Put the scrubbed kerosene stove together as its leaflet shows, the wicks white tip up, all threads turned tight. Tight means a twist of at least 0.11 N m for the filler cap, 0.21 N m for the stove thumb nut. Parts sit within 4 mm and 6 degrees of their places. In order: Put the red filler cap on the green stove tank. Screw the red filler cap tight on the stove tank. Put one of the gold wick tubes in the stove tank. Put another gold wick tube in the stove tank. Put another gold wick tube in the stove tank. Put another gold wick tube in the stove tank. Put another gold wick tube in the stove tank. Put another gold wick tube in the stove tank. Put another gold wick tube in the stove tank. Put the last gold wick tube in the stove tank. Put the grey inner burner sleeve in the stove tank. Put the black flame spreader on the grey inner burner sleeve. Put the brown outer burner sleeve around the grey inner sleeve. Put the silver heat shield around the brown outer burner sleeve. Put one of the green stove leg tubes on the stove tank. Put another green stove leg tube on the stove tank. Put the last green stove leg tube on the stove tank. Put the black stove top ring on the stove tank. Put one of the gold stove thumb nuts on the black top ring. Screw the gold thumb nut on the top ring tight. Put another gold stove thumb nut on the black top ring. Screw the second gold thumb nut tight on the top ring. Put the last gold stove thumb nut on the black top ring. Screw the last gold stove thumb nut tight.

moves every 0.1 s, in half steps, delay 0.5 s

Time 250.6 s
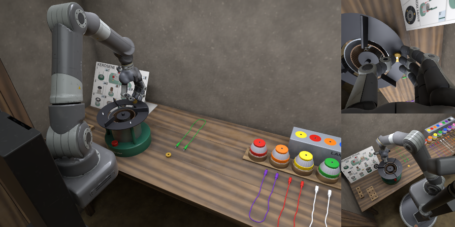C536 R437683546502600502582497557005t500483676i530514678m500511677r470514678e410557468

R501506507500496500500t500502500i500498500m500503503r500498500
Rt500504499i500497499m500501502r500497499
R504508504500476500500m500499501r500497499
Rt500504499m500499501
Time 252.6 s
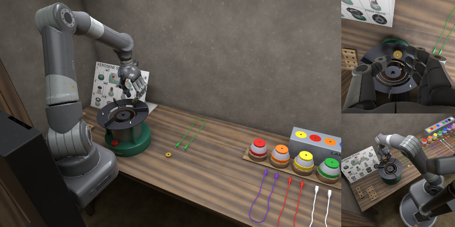C536 R436678545502600500592498461036t500470676i530528678m500529678r470528678e400558469

R500520500t500512500i500487500m500488500r500488500
Rt500502499i500499499m500499499r500499499
Rt500508497i500496498m500496498r500495498
Rt500501500i500499500m500499500r500499500
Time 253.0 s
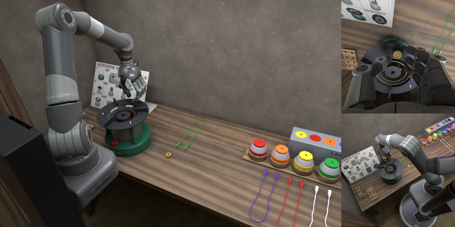C536 R436679545502600500592498461034t500470676i530528678m500528678r470528678e400558469

Rt500508498i500494499m500494499r500494499
R500502500t500513495i500492498m500492498r500492498
Rt500516493i500490497m500491497r500491497
Rt500496502i500502501m500502501r500502501
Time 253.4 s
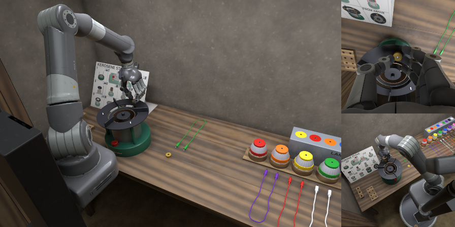C536 R436682545502600499592498461017t500479676i530518678m500519678r470519678e401559471

R500510500t500499502i500501501m500501501r500501501
R500518500t500492505i500505502m500502502r500504502
R500514500t500498501i500500501r500500501
Rt500502500i500498500m500499500r500498500
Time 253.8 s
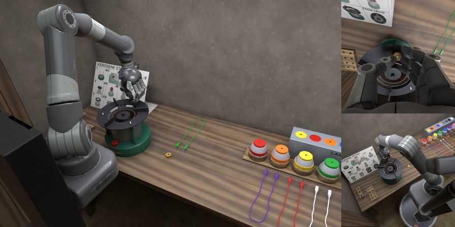C536 R436682545502600499592498461006t500486673i530514677m500515677r470514677e401559471

Rt500502500m500499500
R500512500t500501500
R502514501t500499501i500500499
R502524501i500501500m500499500r500501500
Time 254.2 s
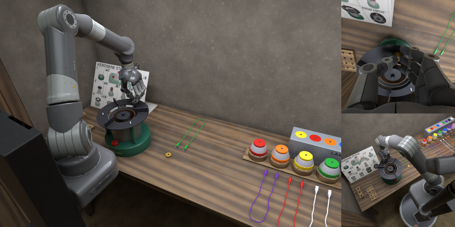C536 R436683545502600499592498461003t500488673i530513677m500514677r470514677e401560471

R500536500t500498502m500500501
R502548501
R502558501498504499500t500498501i500499500m500499501
R502560501496528498500t500499501m500498501r500499500
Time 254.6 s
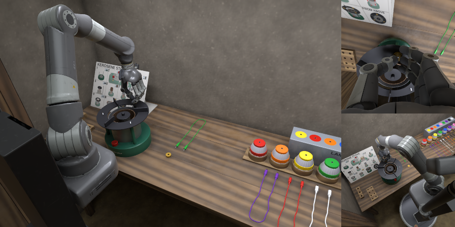C536 R436683545502600499592498461002t500488673i530511677m500514677r470512677e401560471

R503506508499498502500
R501506507500484500500i500501500
Rt500500501i500501500m500498501
hold
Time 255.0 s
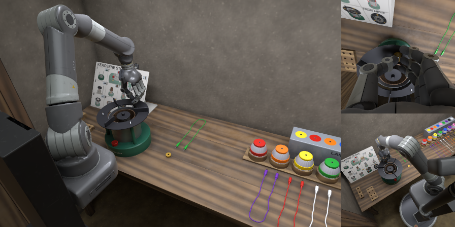C536 R436683545501600500592499461003t500489673i530512677m500515676r470513677e401560472

hold
R501516498497500501500
R499518497496500500500t500496501i500503500m500503501r500504500
R499510497t500488502i500510501m500510501r500510501
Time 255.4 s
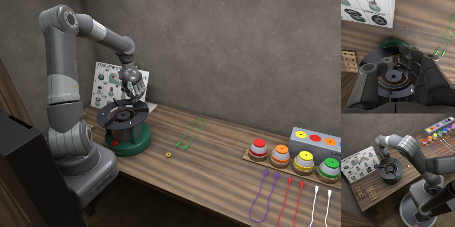C536 R437683547501600500591499460002t500488673i530511677m500513676r470512677e401560471

R500498496498494499500t500482503i500514501m500514502r500514501
R497488492500468500500t500481503i500512501m500515502r500512501
R498480490500438500500m500510501
R501480494500424500500t500495500m500504500
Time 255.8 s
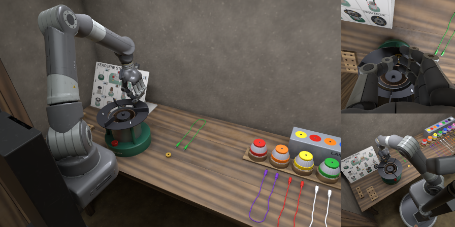C536 R437683547501600500591499459001t500488673i530512677m500513677r470512677e401560472

R501484498500428500500t500499500m500501500
R500492500500456500500
Rm500499500
hold
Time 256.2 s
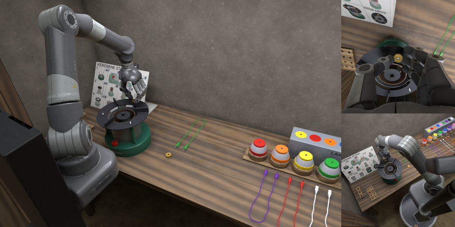C536 R436682546502600499595498469026t500475675i530524678m500524678r470524678e401559471

hold
R501514503t500508500i500491500m500492500r500491500
R501524503t500511500i500488500m500488500r500487500
R501520503t500511500i500489500m500489500
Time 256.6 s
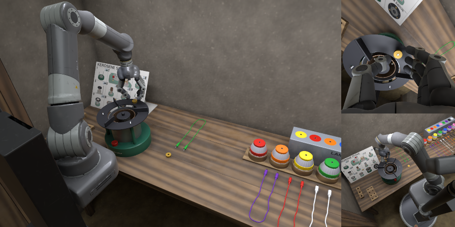C536 R436679545502600500599498516035t500470676i530527678m500528678r470527678e406556467

Rt500503499i500498499m500499499r500498499
Rt500509497i500495498m500496498r500495498
Rt500501500i500499500m500499500r500498500
Rt500507498i500495499m500495499r500495499
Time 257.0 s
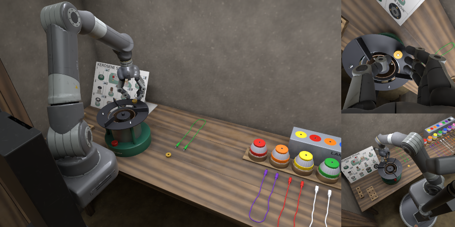C536 R436680545502600500599498517031t500472676i530526678m500526678r470526678e406557468

Rt500511496i500493498m500493498r500493498
Rt500500502i500500501m500499501r500501501
Rt500499501i500500501m500501501r500500501
R500510500t500494503i500504502m500503502r500504502
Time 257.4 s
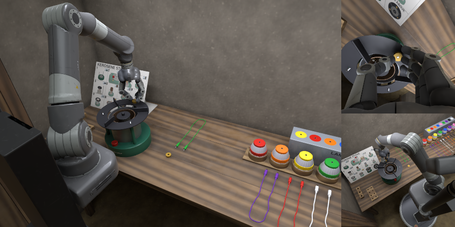C536 R436682546502600500599498517014t500480675i530517678m500518677r470517678e406558469

R500518500
R500514500i500502500r500502500
R498512499
Rm500503502
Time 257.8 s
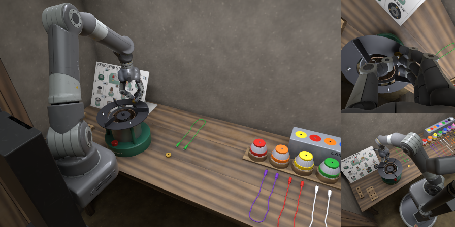C536 R436682546502600500599498517000t500489673i530511676m500512676r470511677e406558469

hold
R498514499m500504503
R498524499t500498501
R498536499m500505503
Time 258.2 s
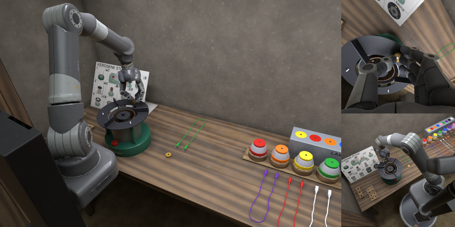C536 R436683546502600500599498517005t500484675i530514678m500512676r470514678e406558470

R498548499m500506504
R498558499497502501500
R498560499497524501500m500507504
R498560499497546501500t500501500i500499499m500503502r500498499
R503506508500500500500t500504499i500497499m500501502r500497499
Rt500505499i500497499m500499502r500496499
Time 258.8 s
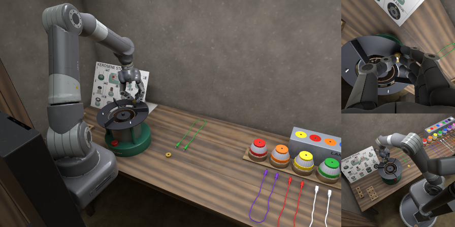C536 R437683546502600501599497516005t500484675i530514678m500512676r470514678e406558470

hold
hold
hold
R501514498497500501500t500504499i500501500m500501501r500502500
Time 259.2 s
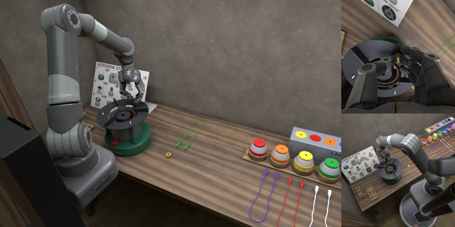C536 R436684546502600501600498500005t500485674i530514677m500514675r470514678e405559471

R501516498496500500500t500496500i500507501m500506502r500508501
R501508498t500489501i500514501m500512502r500515501
R499496497497498501500t500486501i500514501m500514502r500515501
R497480492499492502500t500486501m500516503
